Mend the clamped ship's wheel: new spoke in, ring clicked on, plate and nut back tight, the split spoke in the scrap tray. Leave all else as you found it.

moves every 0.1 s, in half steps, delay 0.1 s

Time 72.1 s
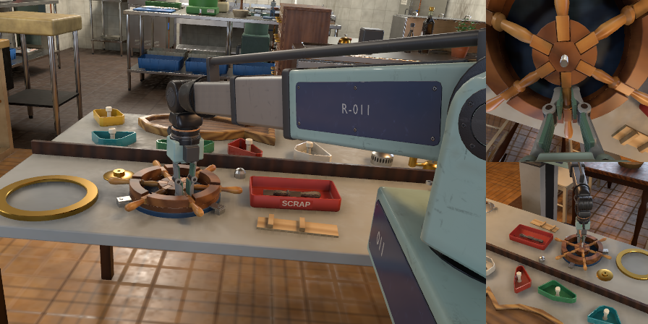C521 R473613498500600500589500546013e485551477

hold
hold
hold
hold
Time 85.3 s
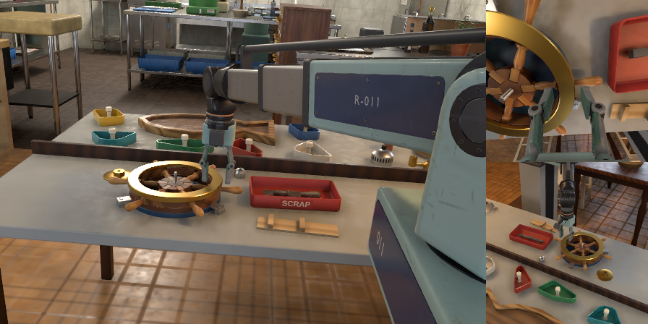C521 R491605508500600499600500490044e501544486

R580448459
R607464446500502500495
R630482433
R641492427
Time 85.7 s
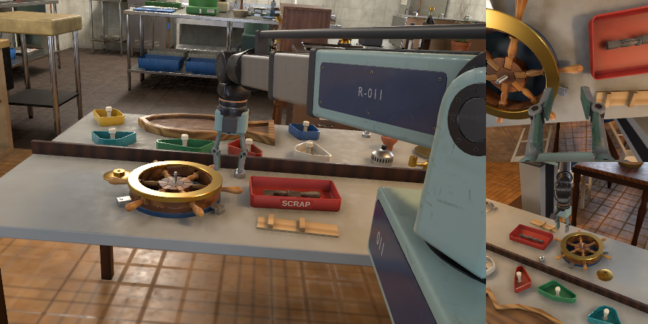C521 R500597504500600499600500490044e510537481

R647496425
R647500425
R639504429
R627512433500502497495
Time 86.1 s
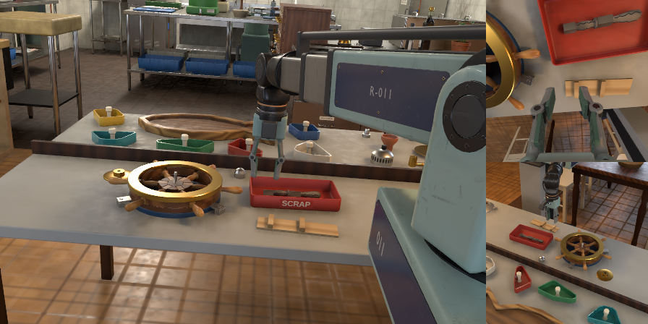C521 R522596493499600500599501489039e529535469

R598520447
R570526464
R540522480
R520516490500500500500
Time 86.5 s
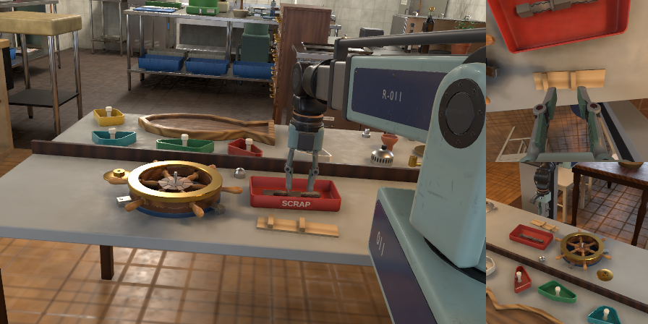C521 R539598484500600500599500489034e543537460

hold
hold
R500500500
hold
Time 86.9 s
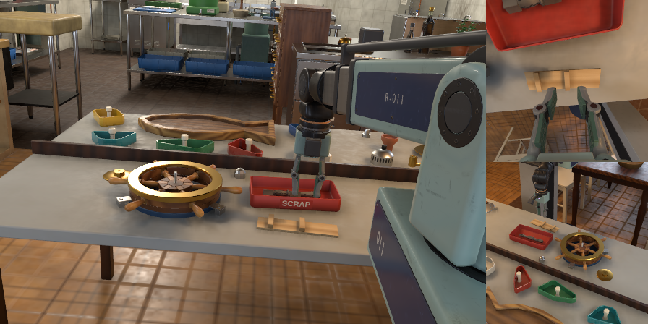C521 R541600482500600500599500489034e546539458

R500504500
R498526501
R500554503500498500500
R500578503
R500588503
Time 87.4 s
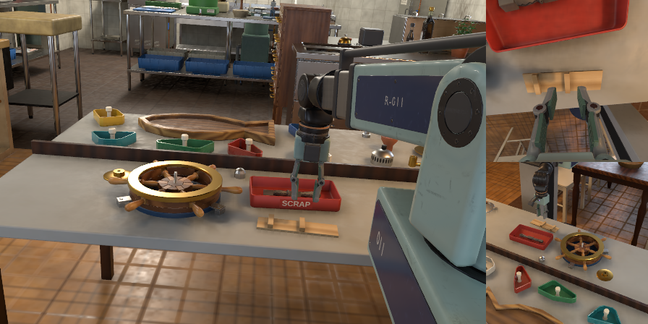C521 R541604483500600500599500489034e545541459

R501580502
R500564500
R500540500
hold
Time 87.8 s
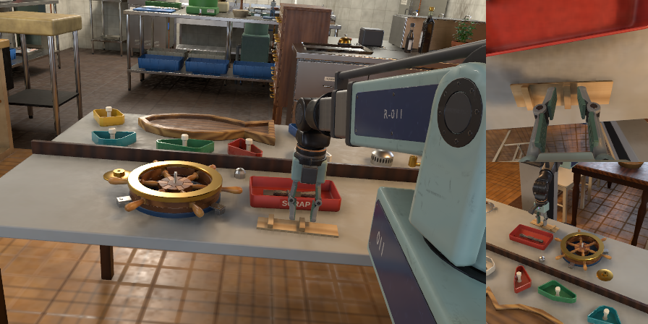C521 R541616483500600500599500490034e545551459

hold
hold
hold
R500500500500500500466
hold
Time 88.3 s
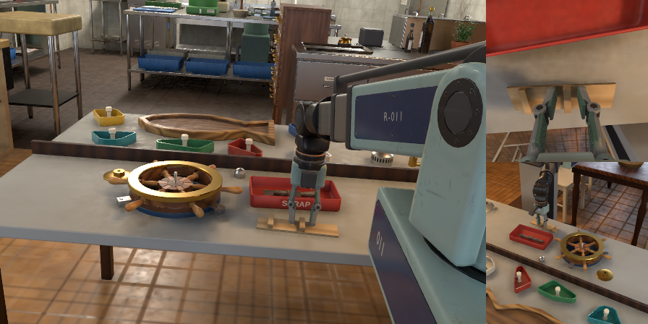C521 R541618483500600500599500490034e545554459

hold
hold
hold
hold
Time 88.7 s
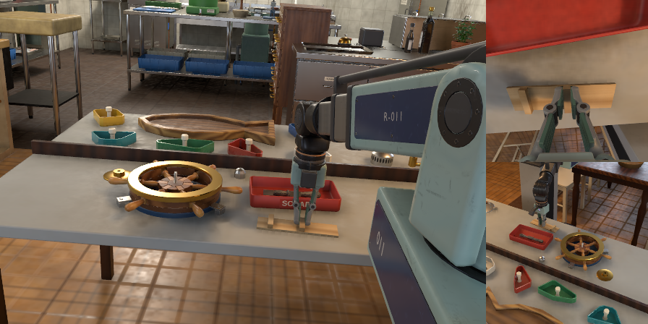C521 R541618483500600500599500490011e545554459

R500496500
R500474500
R500444500
R496414501
R488394504
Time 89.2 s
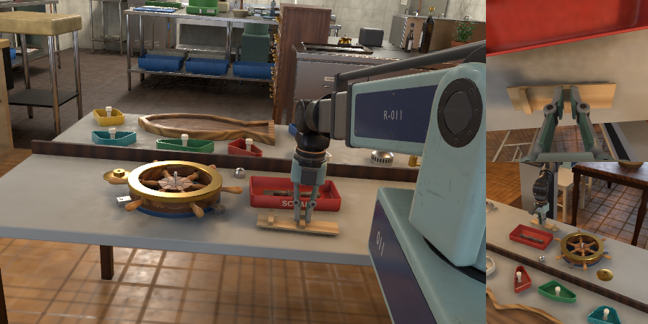C521 R541615483500600500599500490011e545551459

R461396512
R430408521
R393436531
R363462542
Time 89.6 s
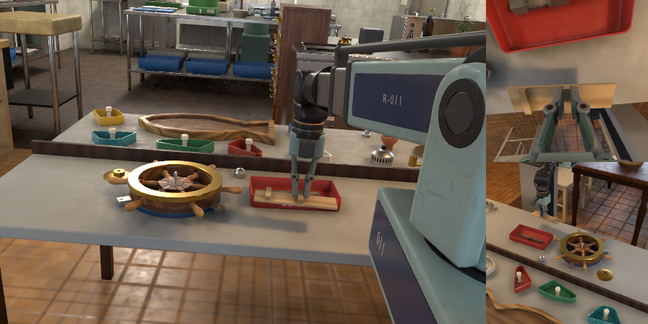C521 R537600484500600500599500490011e542538460

R345482548
R338494551
R335498551
R332500550
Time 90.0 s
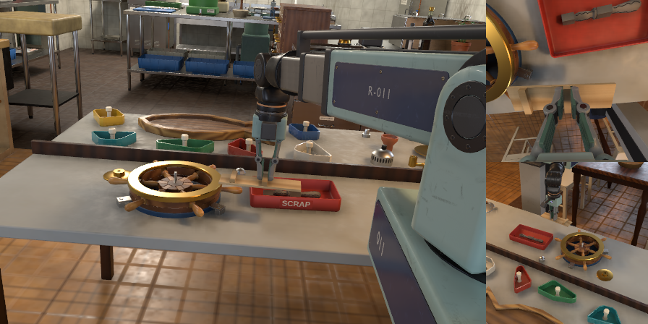C521 R516595491500600500599500490011e523535468

R332500550
R332500550
R340504547
R352508543
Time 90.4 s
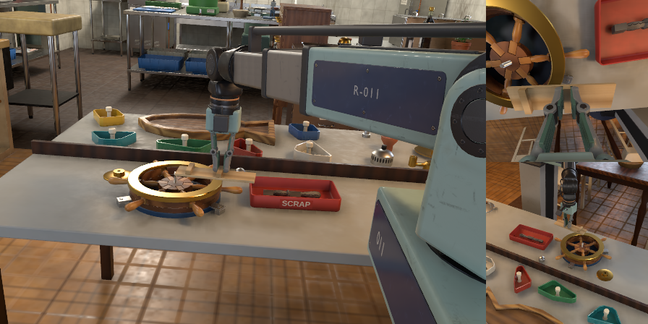C521 R490595499500600500599500490011e501535477

R383518534
R417524526
R451522515
hold
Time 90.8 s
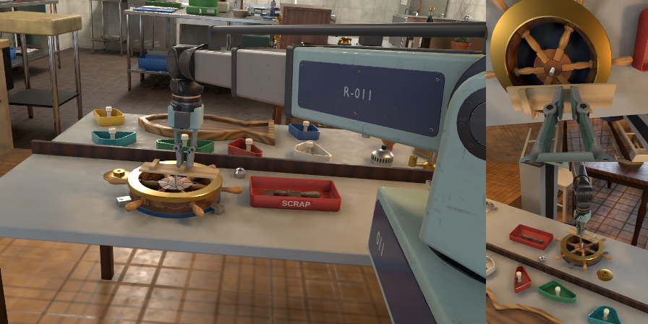C521 R471597505500600500599500490011e483537483

R491504502500500500500
hold
R500500500
hold
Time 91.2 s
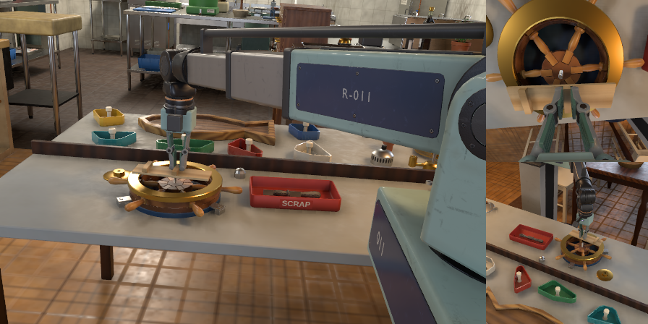C521 R468599506500600500599500490011e481539484

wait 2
R500510500
R500520500
R500530500
R500534500
R500532500
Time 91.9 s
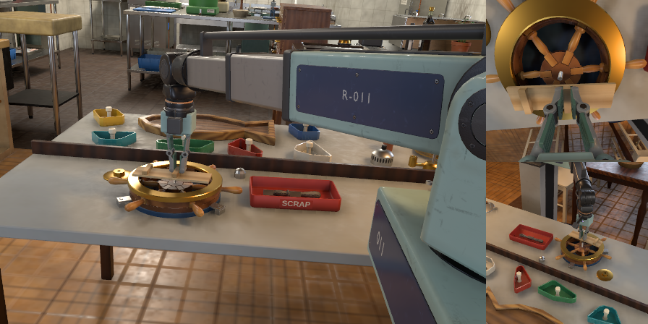C521 R468601506500600500599500490011e481540485

R500526500
R500522500
R500522500
R498528501
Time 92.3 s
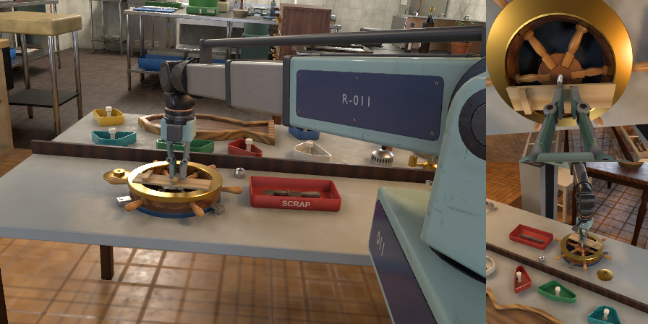C521 R468604506500600500599500490011e480544485

R498532501
R498532501
hold
hold
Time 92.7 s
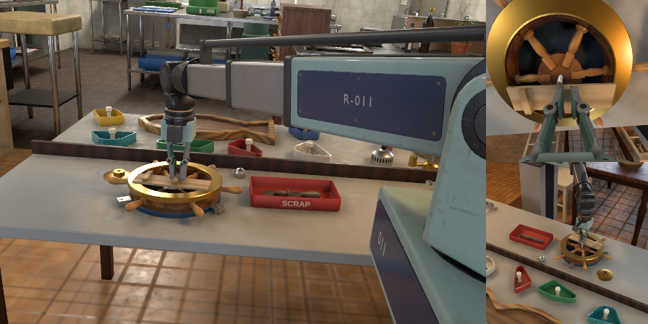C521 R468605506500600500599500490011e480544485

R500508500
R500486500
R503460500
R509436498
R537426489
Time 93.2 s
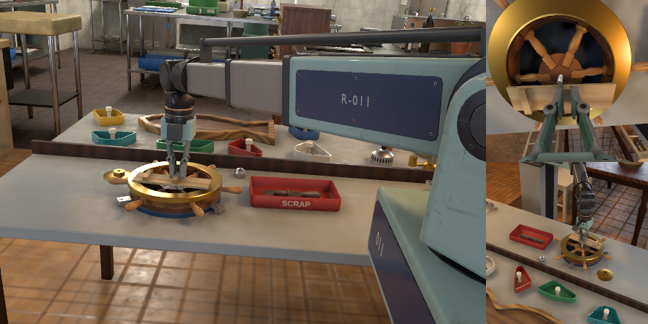C521 R468603506500600500599500490011e481543484

R570436479
R610458466
R638474457
R656490451
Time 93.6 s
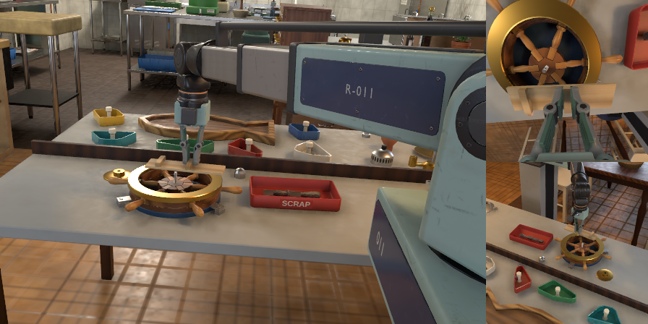C521 R478593503500600500599500490011e488534482

R665496449
R668498447
R670500446
R670500446
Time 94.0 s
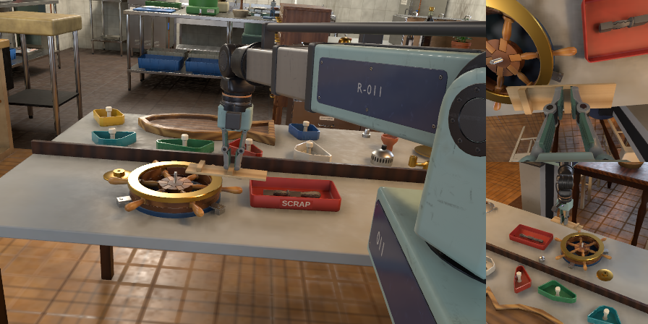C521 R503592495500600500599500490011e510533473

R668502447
R661514450
R647534455
R613566467
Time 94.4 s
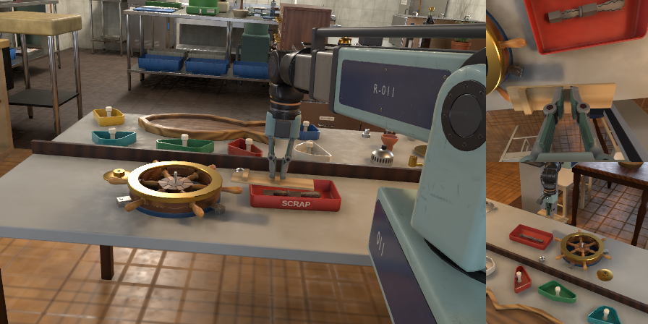C521 R528593487500600500599500490011e532533464

R577592476
R543608487
R521608494
R509592498
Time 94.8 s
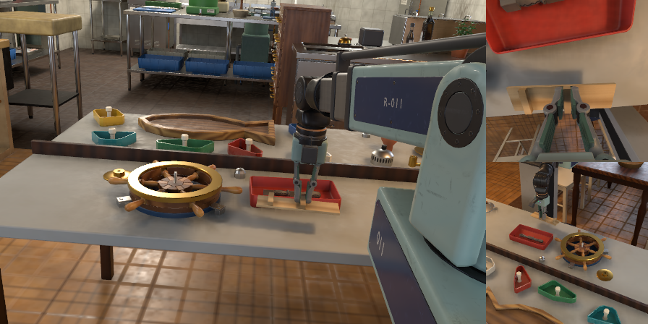C521 R540606483500600500599500490011e545542460

R503570498
R502542499
R499522498500500500510
R500508500
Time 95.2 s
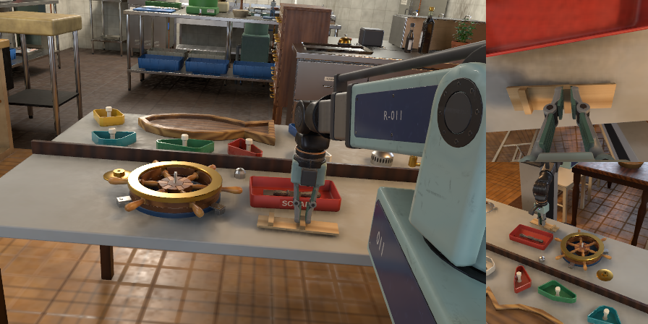C521 R541617483500600500599500490011e545553460

hold
hold
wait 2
R500470500
R498438501
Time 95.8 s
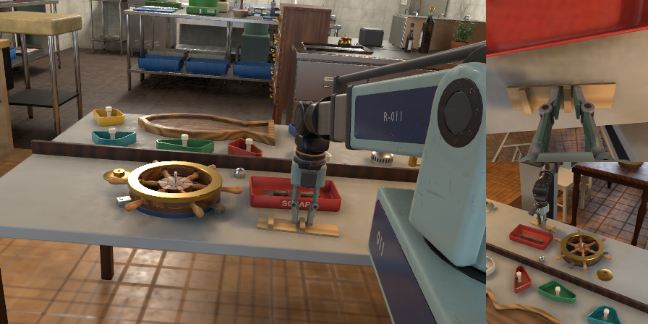C521 R541617483500600500599500490021e545553460

R486402505500494500500
R471386512500488500500
R438398527500476500500
R403420544500464500506
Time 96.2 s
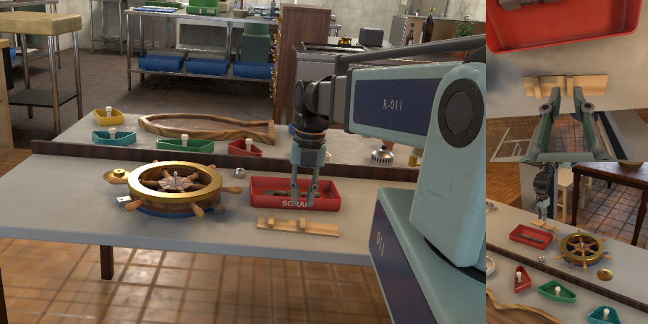C521 R539604484500600500600500493021e544544460

R369450560500450500500
R348474571500442500500
R339488576500438500500
R333496578500436503505
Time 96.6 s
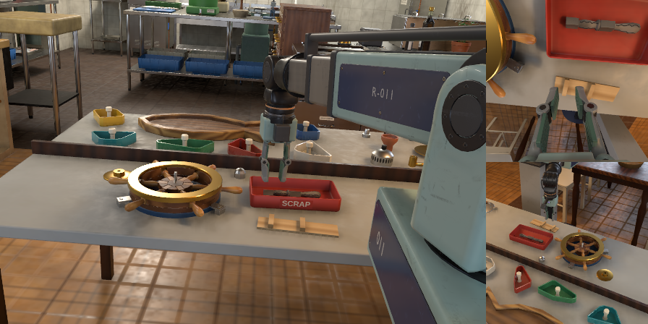C521 R520596493501600500598499517027e530536468

R332500576500436503500
R330500577500434503500
R330500577500434500500
R330500577500434500506
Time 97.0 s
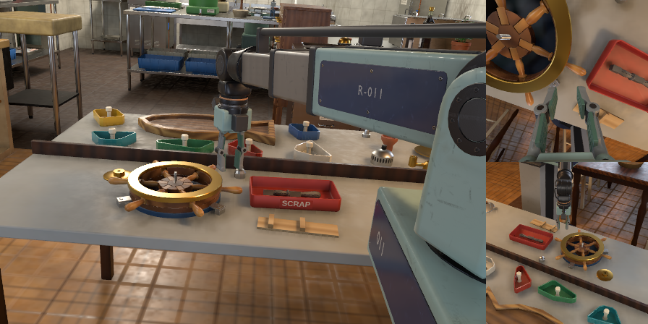C521 R495596504500600500587500549032e508536480

R332500576501436502500
R332500576501436502500
R333500578501436502500
R332500576500434500500
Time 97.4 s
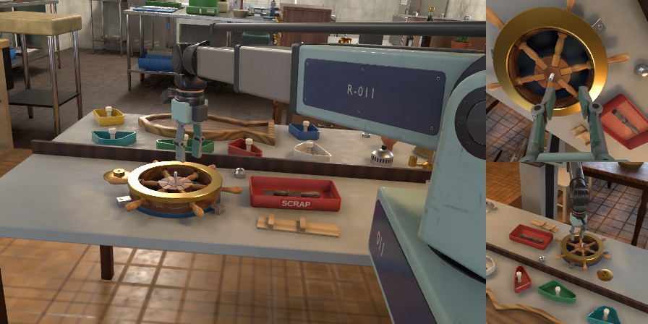C521 R470596516500600500566500576038e485536493

R330500577500434500500
R333500578498436501500
R337504574500438503500
R349508570500442503508
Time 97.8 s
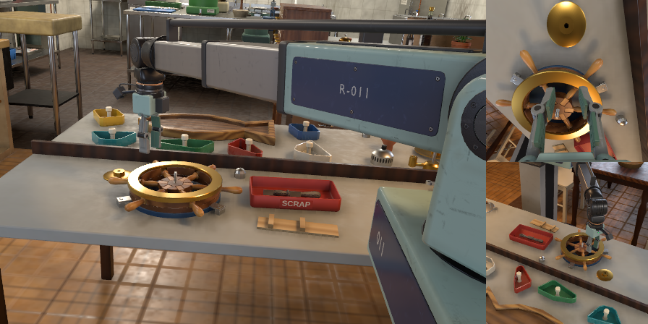C521 R444596528501600500536500593038e461536506

R380520554501454502500
R414526538501466502500
R450524520
R476516511
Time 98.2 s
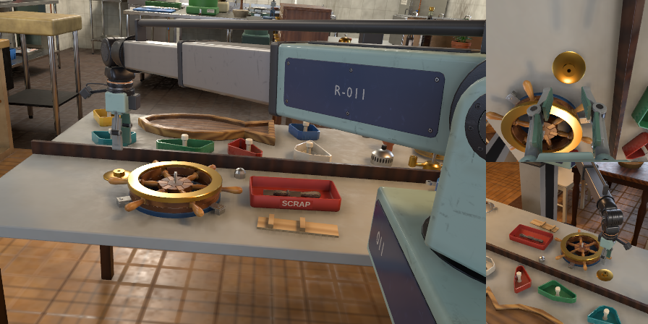C521 R426598536500600500513500599046e442538516

hold
hold
hold
hold
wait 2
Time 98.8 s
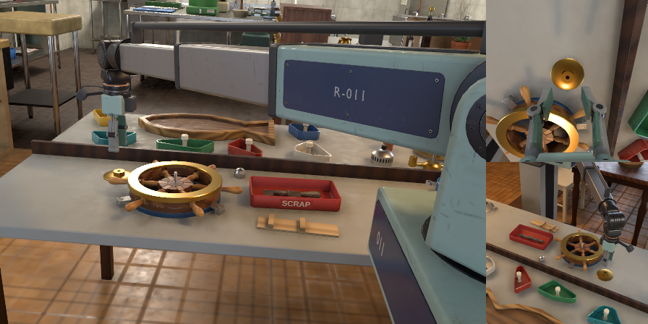C521 R424600537500600500510500599046e439540517

hold
R501528502
R501556502
R502584503499500498500
R500592503
R501584502
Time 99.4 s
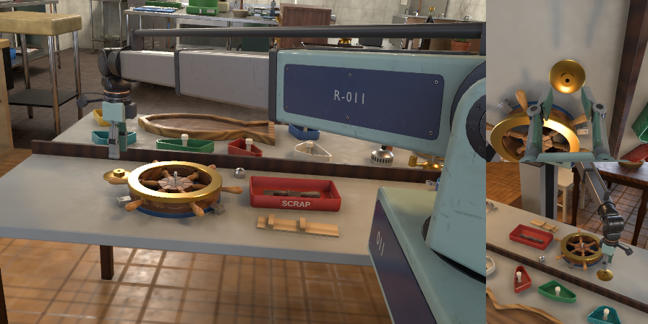C521 R424606537500600500510500599046e439546517

R500568500
R500542500
hold
hold
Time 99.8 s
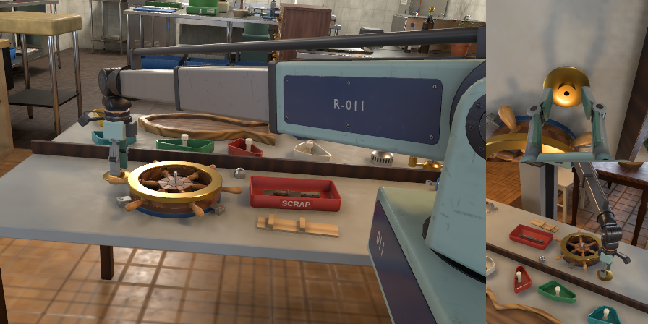C521 R424617537500600499510501599046e439556518

hold
hold
R500500500500500500469
hold
hold
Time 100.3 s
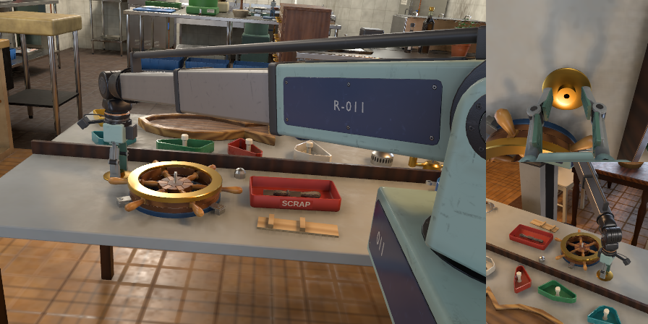C521 R424618537500600500510500599045e439557518

hold
hold
hold
R500486500
R500460500
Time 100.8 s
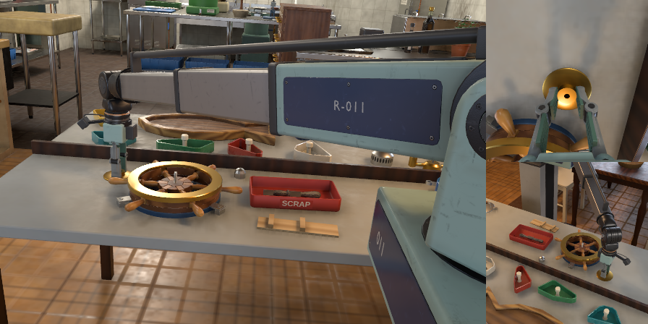C521 R424618537500600499510501599028e439557518

R502426499
R505398496500496500500
R520390487500486500500
R544394472500468500500
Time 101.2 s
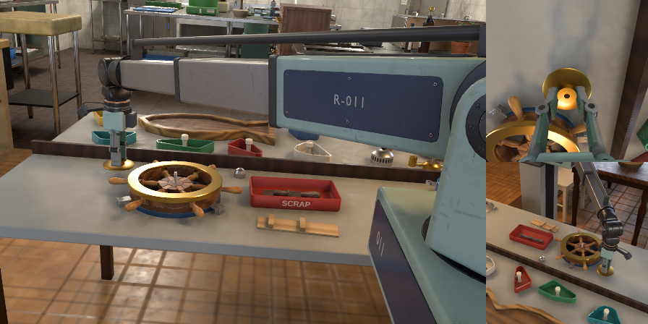C521 R425608537500600500510500600028e439550518

R575414453500446500500
R605442433500424500500
R628468420500408500500
R640486410500398500500
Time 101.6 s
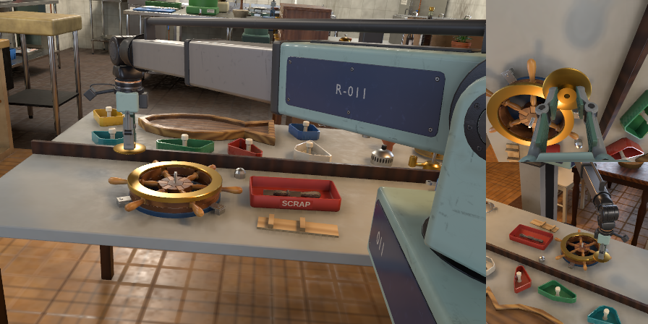C521 R436596530500600500482500598028e447537512

R642496409500398500500
R637506413500400500500
R616518424500414500500
R586528444500436500500
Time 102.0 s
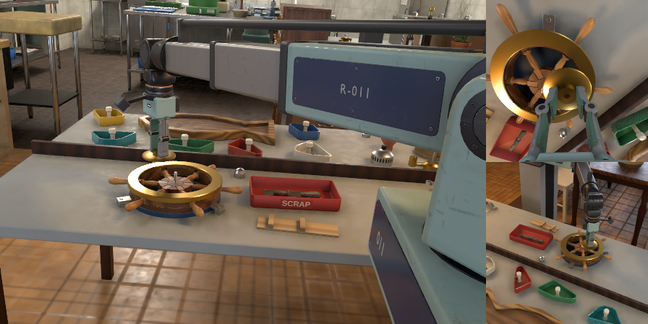C521 R457595517500600500435500576028e468535498

R553530464500460500500
R527520482
R511510491500490500500
hold
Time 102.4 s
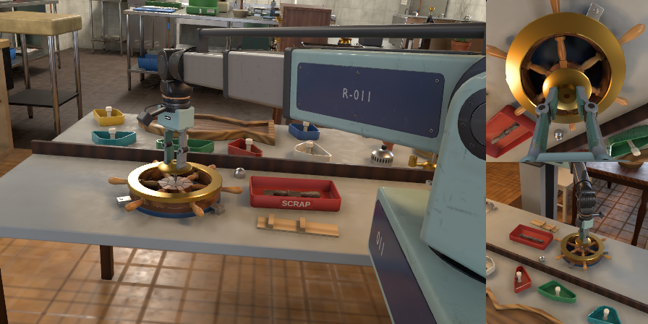C521 R465599511500600500420500559028e478539490

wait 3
R500500500
R500506500
R500510500
R500512500
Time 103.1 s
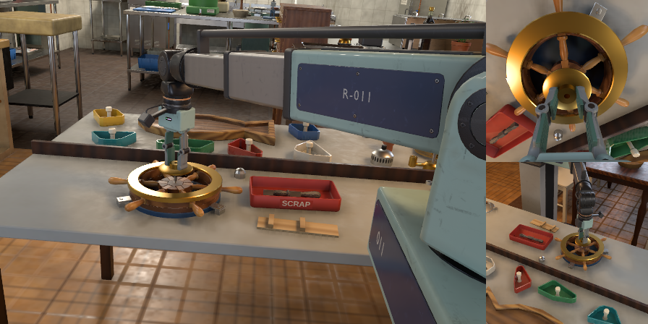C521 R466600511500600500419500559028e479540490

R500514500
R500514500
R500514500
R500514500
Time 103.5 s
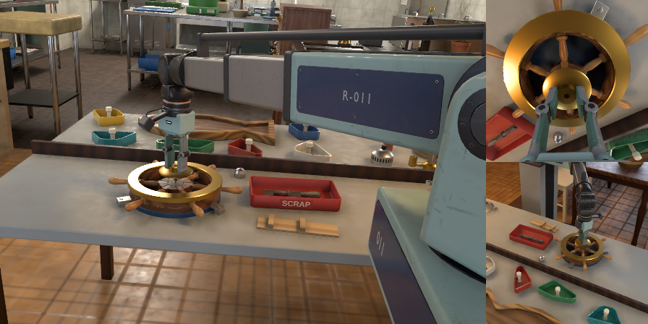C521 R466602511500600500419500559028e479541490

R500514500
R500514500
R500512500
R500512500
